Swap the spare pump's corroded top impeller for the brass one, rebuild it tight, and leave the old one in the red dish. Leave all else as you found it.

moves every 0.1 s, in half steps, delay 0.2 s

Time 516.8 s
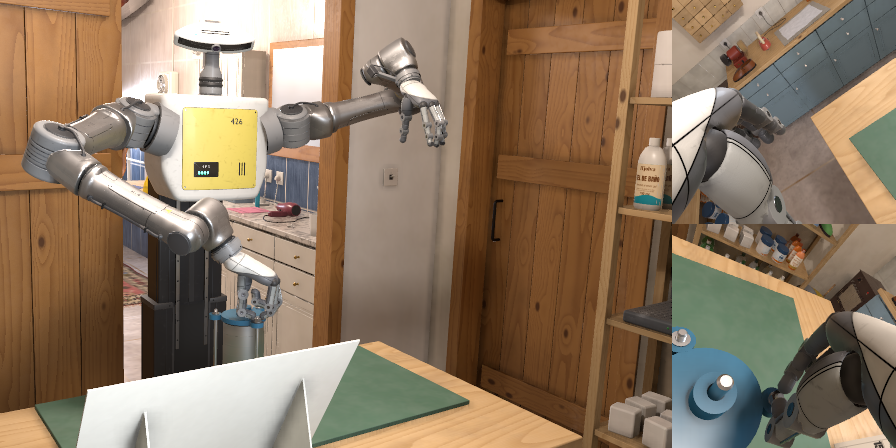C510 R460614606500600500600500509000t518539622i519562623m507547573r489545565e356533608 L546523695500600500444500583104t509510633i525388635m507387635r489387631e551494801

R497504501t500502499i501498499
R497506501500498500500t500499500i501500500
R496506501i500501500
R496504501t500499500i500502500
R497486501t500498500
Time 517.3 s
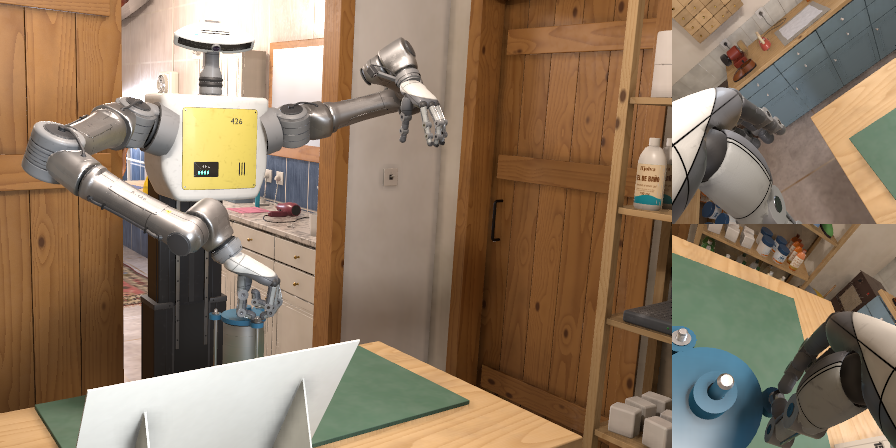C510 R460614606500600500600500510000t518539622i520562623m507547573r489545565e356533608 L546523695500600500444500583104t509510633i525388635m507387635r489387631e551494801

R497460501500496500500t500497500i500504501
R496430501500472500500t499494500i499507500m500500502r500500502
R487416502500440500500t499494500i499506500m500500504r500499504
R460430499500416500500i499504500m500500505r500499504
R430456494502404501500m499500504r500499504
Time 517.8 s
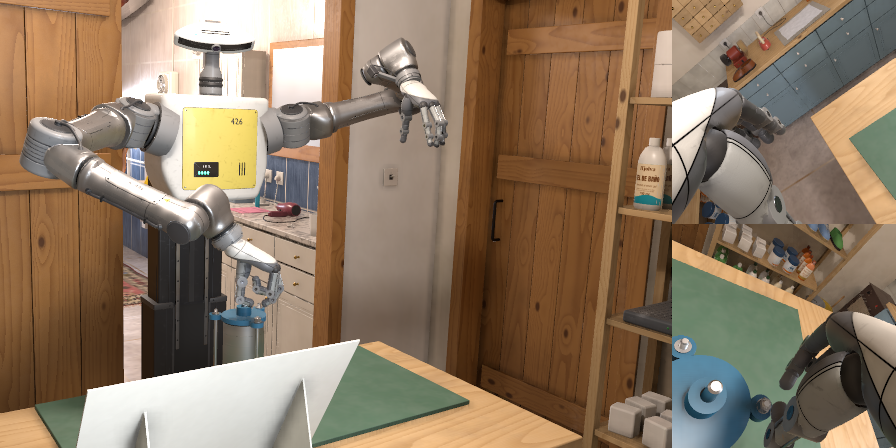C510 R460605606500600500597500523007t517534622i519568623m507547574r489544566e355531608 L546523694500600500444500583104t509510633i525388635m507387635r489387631e551494801

R408480491502398501500m499500503
R400492490502396501500
R397498491501396503500
R398500494501396503500m500500501
R400504494501396504500
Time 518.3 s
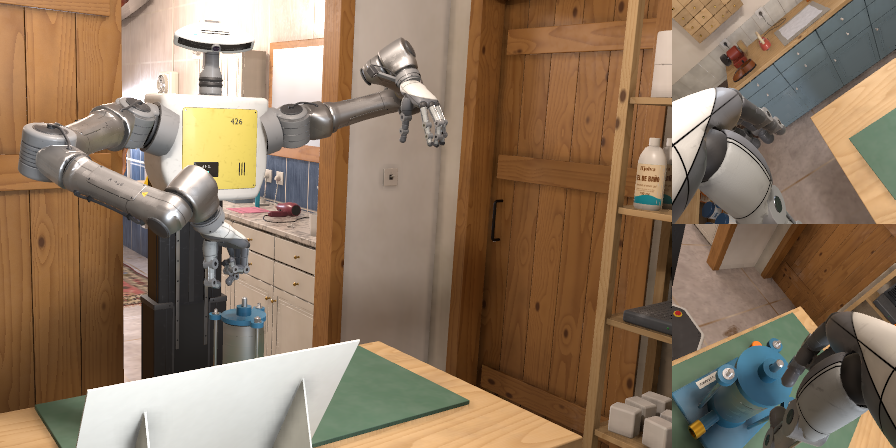C510 R440597604501600499545500589011t516531622i518570623m506547579r489543571e353533608 L546523694500600500444500583104t509510633i525388635m507387635r489387631e551494801

R401512492501396504500
R405530492501396504500
R415550493501396504500
R431568497501396504500
R446582498499398504500
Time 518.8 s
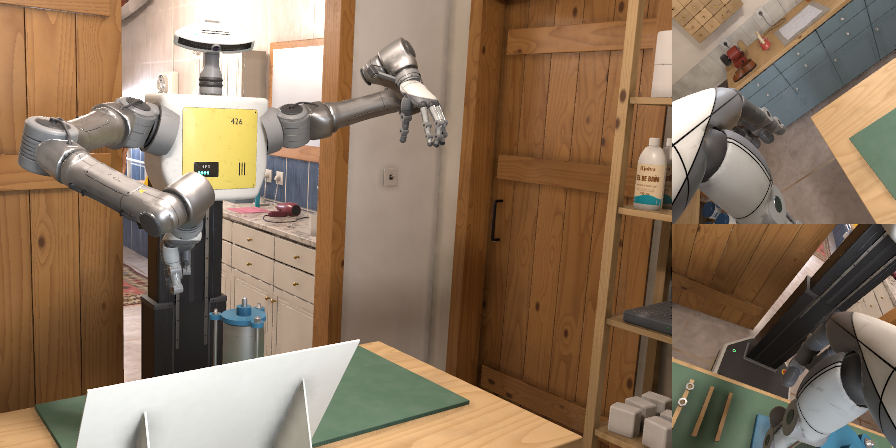C510 R415602602502600500456501590011t516531622i518571623m506547580r489543571e353530608 L546523695500600500444500583104t509510633i525388635m507387635r489387631e551494801

R458590498499398504500
R465594498499396504500
R468594499499396502500
R468594501497398501500e515516501
R470586500497404501500
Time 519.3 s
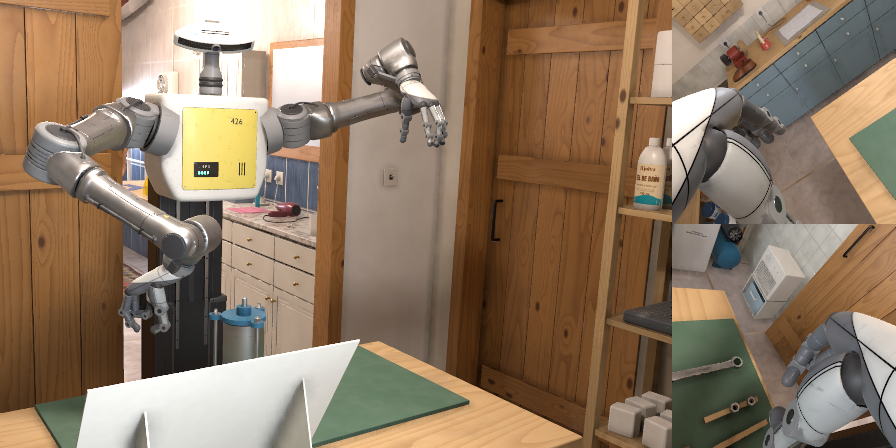C510 R403624601500600501402500519011t516531622i518571623m506547580r489543571e356533608 L546523695500600500444500583104t509510633i525388635m507387635r489387631e551494801

R473576499498414499500
R480558502500434500500
R485538501500456500500
R493520502498476499500
hold
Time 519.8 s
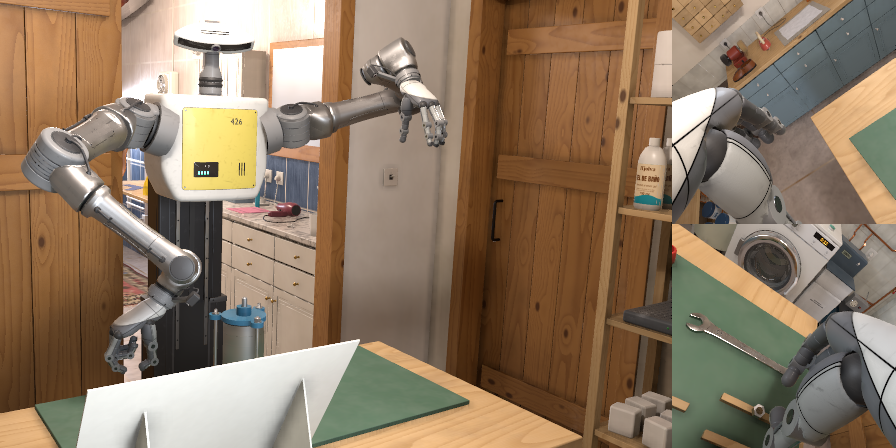C510 R397644600500600501414500448011t516531622i518571623m506547580r489543571e356537608 L546523695500600500444500583104t509510633i525388635m507387635r489387631e551495801

hold
hold
R497516501t501502500i500497500
R499534504500502500500i500498500
R499542504t500501500i500499500
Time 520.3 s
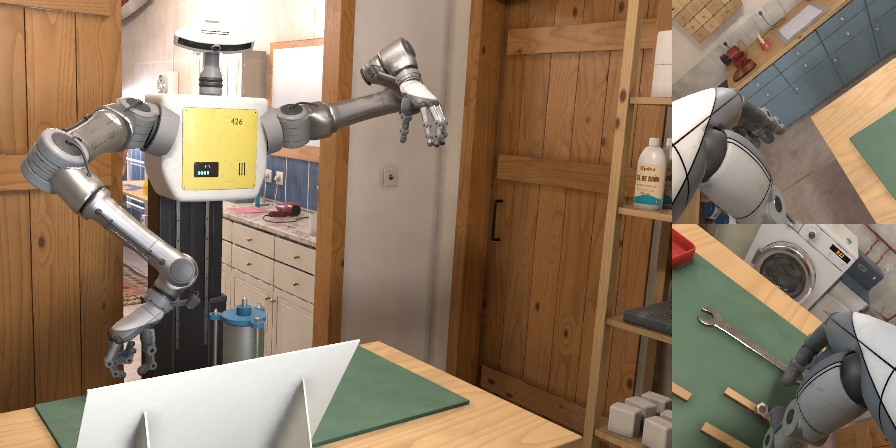C510 R397646600500600500418500443011t516531622i518571623m506547580r489543571e356537609 L546523695500600500444500583104t509510633i525388635m507387635r489387631e551495801

R497536501t500501500i500499500
R497528501t500505499i500495498m500500498r500500499
R497518501t500501500i500499500m501500500r500500501
R497512501t500504499i500496498m500500499r500500499
R499508502t500498501i500501501m500500501r500500501
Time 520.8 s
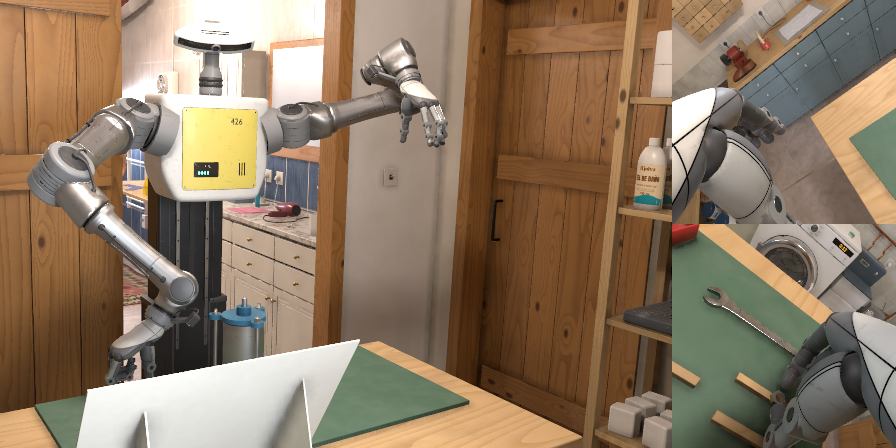C510 R397655601500600500418500443006t517535622i518567623m507547579r489543571e359544610 L546523694500600500444500583104t509510633i525388635m507387635r489387631e551495801

R499506502i500501501
Rm500500501
hold
hold
Rt501504500i500496500
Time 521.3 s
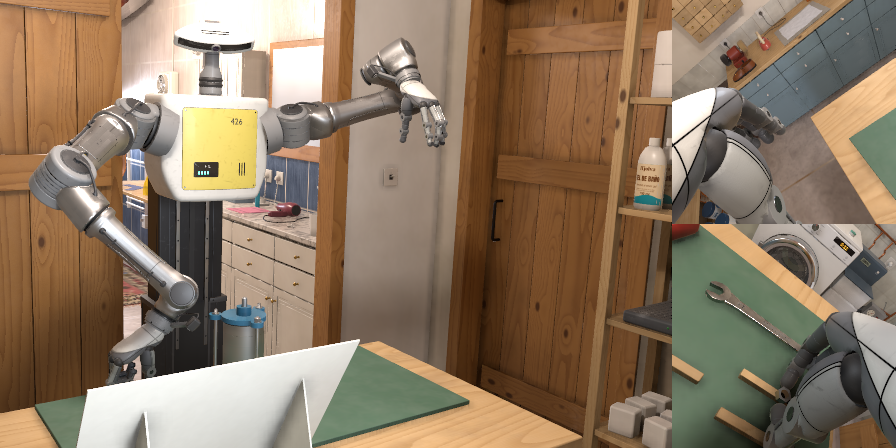C510 R397657601500600500418500443007t517534622i518568624m507547580r489543571e359546610 L546523695500600500444500583104t509510633i525388635m507387635r489387631e551495801

R497498501t501505500i500495500
Rt501505500i500495500
R497498501t501505500i501495500
Rt500502499i500498499
R497498501t500504498i501495497m500500499r500500498
Rt500507497i501492496m500500496r500500497
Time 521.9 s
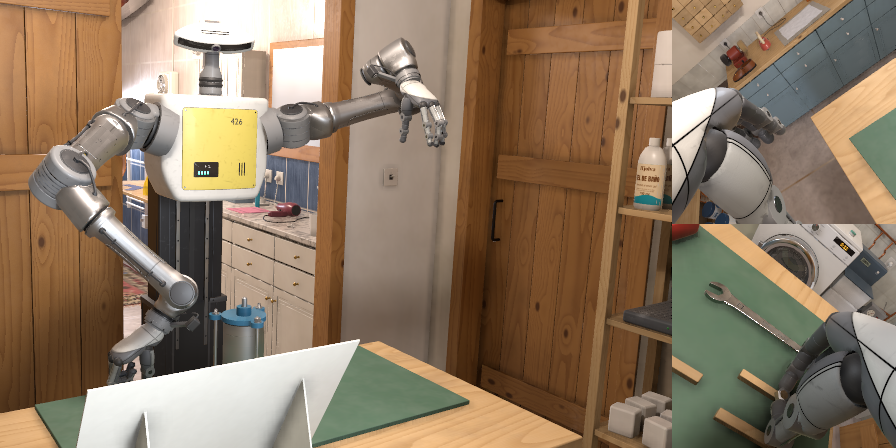C510 R397657601500600500418500443001t518538623i519564625m507547580r489543571e359546610 L546523695500600500444500583104t509510633i525388635m507387635r489387631e551495801

Rt500508497r500500497
Rt500508498m500500496r500500497
R497494501t500508498m500500497r500500497
R499480502t500507498m500500497r500500497
R503460503t500507497m500500497r500500497
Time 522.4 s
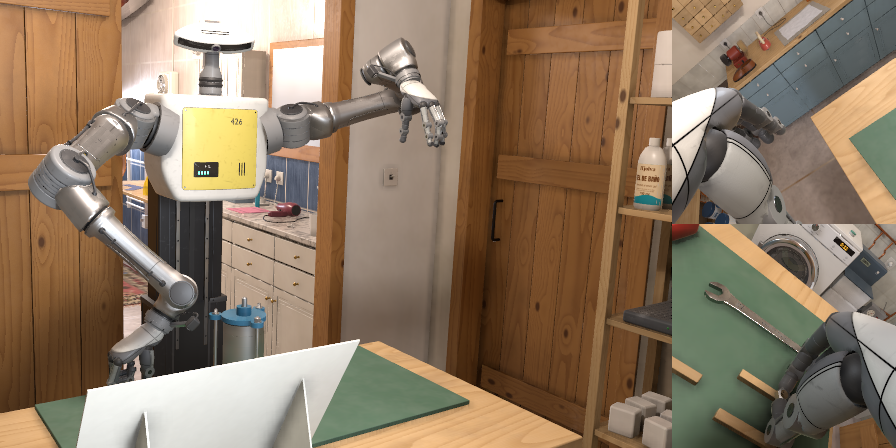C510 R397657601500600500418500443000t518539622i519563624m507547576r489543568e359545610 L546523695500600500444500583104t509510633i525388635m507387635r489387631e551495801

R509438505
R516416510t500507497m500500497r500501497
R523402514500484500500
R524394515502458501500t500507498m500500497r500501497
R524392515502438501500
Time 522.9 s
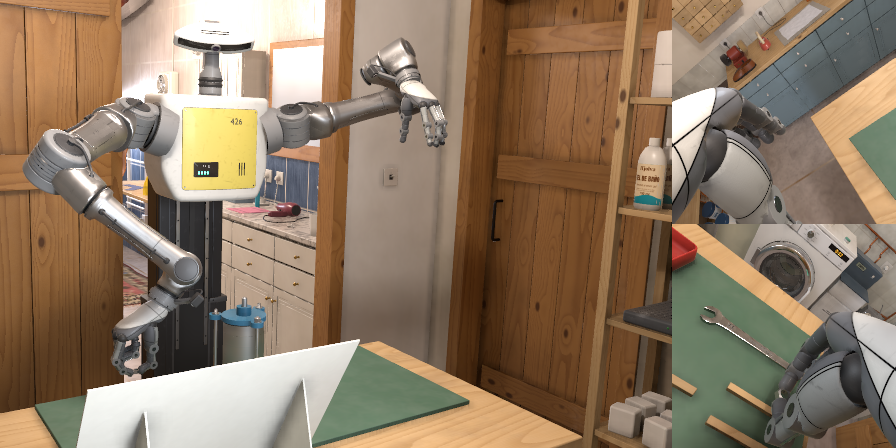C510 R399645601500600500418500443000t518539622i519563624m507547572r489544564e357538608 L546523694500600500444500583104t509510633i525388635m507387635r489387631e551495801

R524390515500430500500t500507498i501492496m500501498r500501498
R529394519500430500500
R537398522500430500500
R552410527500430500500t500507498m500501500r500501500e493424508
R568428537500430500500
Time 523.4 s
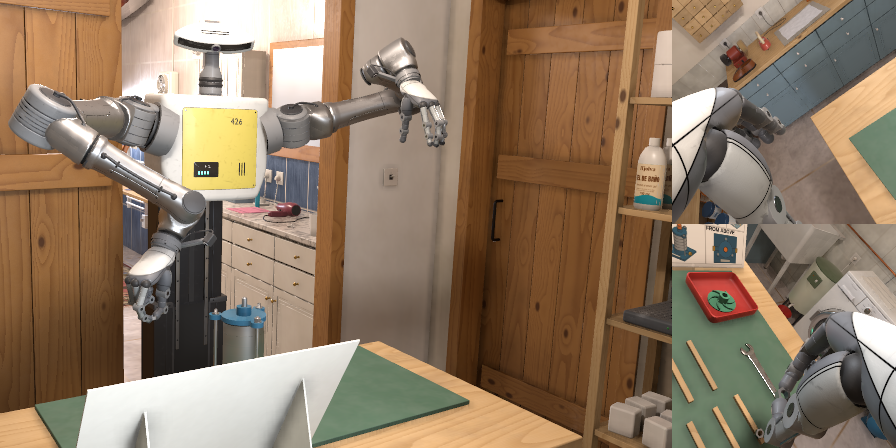C510 R407614606500600500462500408000t518539622i519563624m507548568r489545560e351516608 L546523695500600500444500583104t509510633i525388635m507387635r489387631e551495801

R582452544502428501500
R593474550502428501500
R596490551501430498500
R596498553501430498500
R596500553501430498500e558494497
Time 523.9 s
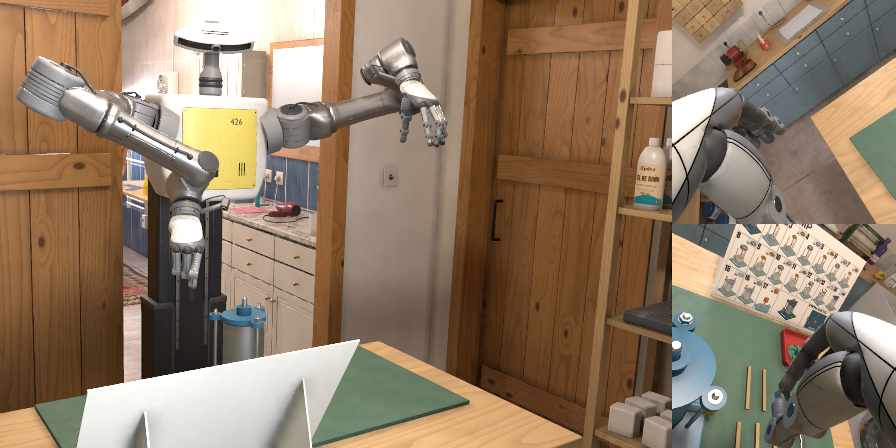C510 R427601616499600500525500403001t518539622i519563624m507549568r489546560e355502609 L546523695500600500444500583104t509510633i525388635m507387635r489387631e551495801

R596500553501430498500e562486499
R591504549501432498500
R580516543503436497500
R557528531503448497500
R526536516503462497500
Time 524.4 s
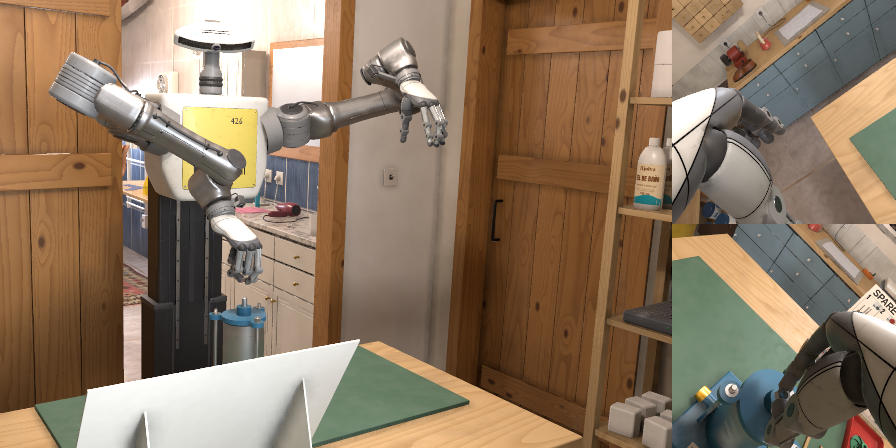C510 R452601629499600499577500436001t518539622i519563624m507549568r489546560e371500608 L546523695500600500444500583104t509510633i525388635m507387635r489387631e551494801

R505530504501476498500
R496516501
hold
hold
R499500502503500499500
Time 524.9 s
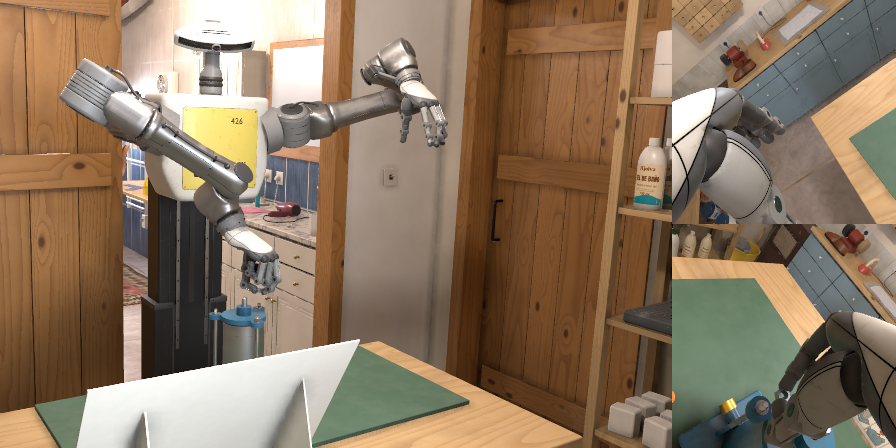C510 R458608632499600499591500458001t518539622i519563624m507549568r489546560e376503608 L546523694500600500444500583104t509510633i525388635m507387635r489387631e551494801

hold
hold
hold
hold
R495512502
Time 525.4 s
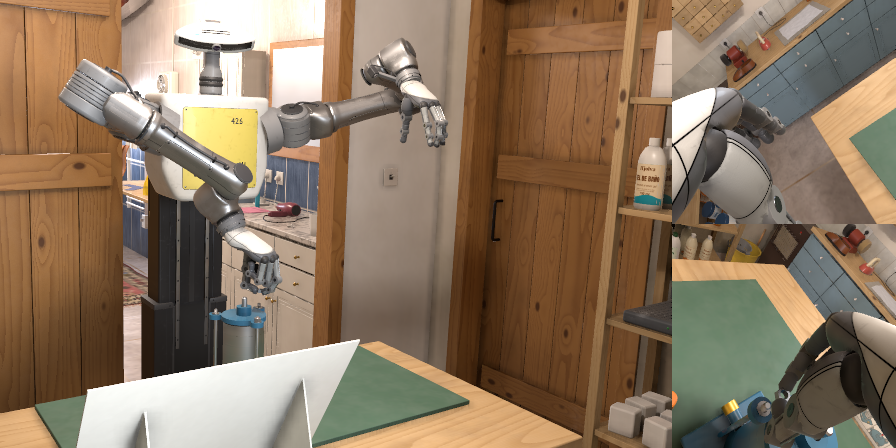C510 R458608632500600500591500458001t518539622i519563624m507549568r489546560e376503608 L547523695500600500444500583104t509510633i525388635m507387635r489387631e551494801

R493526502
R493526502498500499500
R496516501
R497510501
R497506501
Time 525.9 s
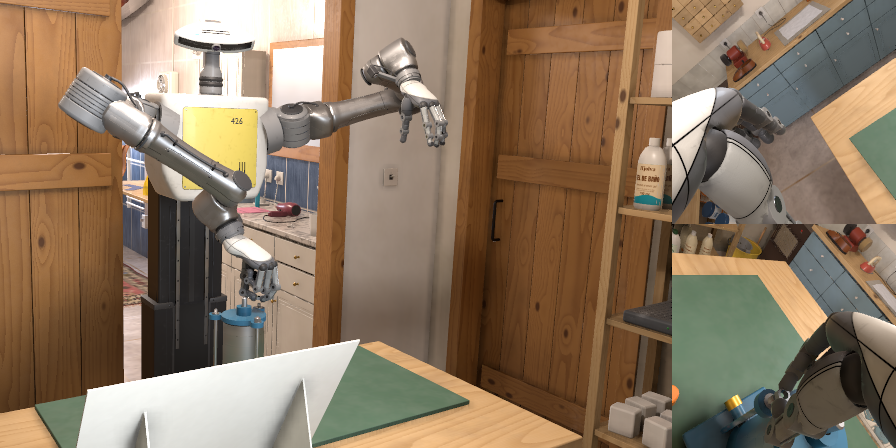C510 R457612632500600500591500458001t518539622i519563624m507549568r489546560e376507607 L546523695500600500444500583104t509510633i525388635m507387635r489387631e551494801

hold
R497500501
hold
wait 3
R497502503
R497504503
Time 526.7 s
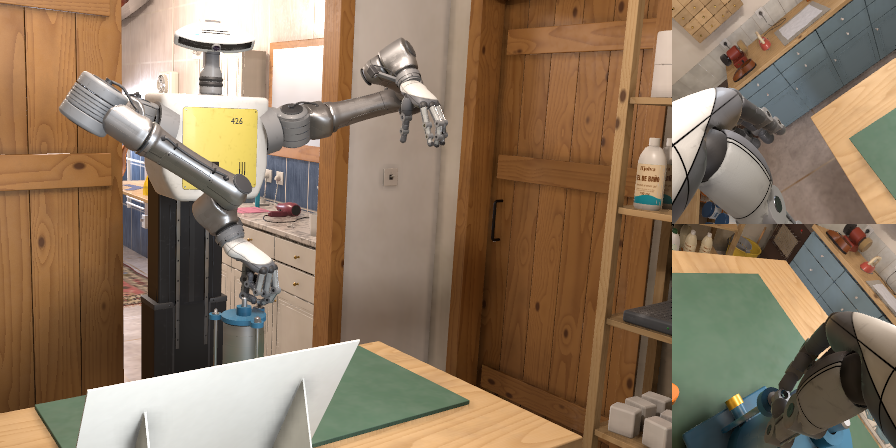C510 R457614632500600500591500458001t518539622i519563624m507549568r489546560e376509607 L546523695500600500444500583104t509510633i525388635m507387635r489387631e551494801

R497504501
R497504501500502500500
R496506501500504500500
R496504501500510500500
R496502501500524500500
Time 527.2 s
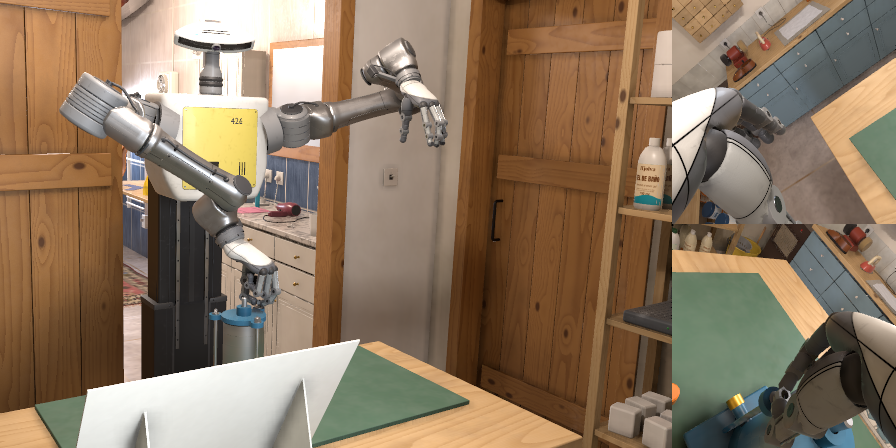C510 R458615633500600500590500457001t518539622i519563623m507549568r489546560e376509607 L546523695500600500444500583104t509510633i525388635m507387635r489387631e551494801

R495500502500544500500
R495500502500574500500e545544503
R497500503500600500500
R499500504498614499500
R499500504497616501500
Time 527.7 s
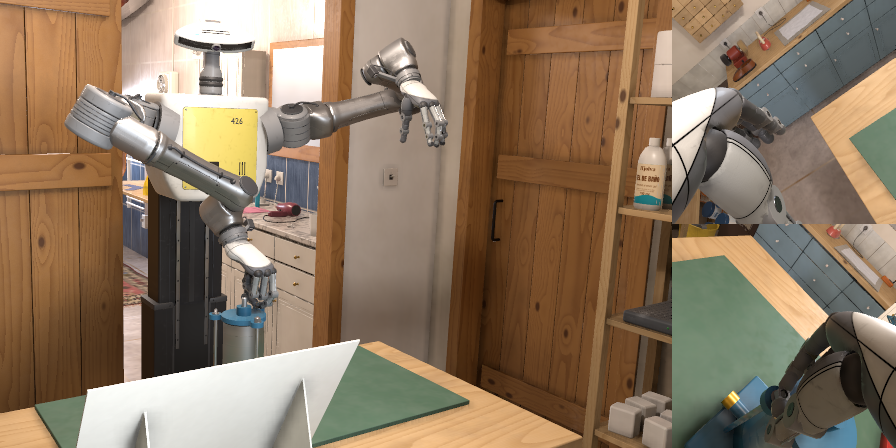C510 R457615633500600501572501431001t518539622i519563623m507549568r489546560e380516607 L546523695500600500444500583104t509510633i525388635m507387635r489387631e551494801

R499500504499616502500
R499500504499616502500e583532529
R499500504499618504500t500508497i501494497e594488533
R499498504499618504500e590462534
R501498503499616502500e568476530
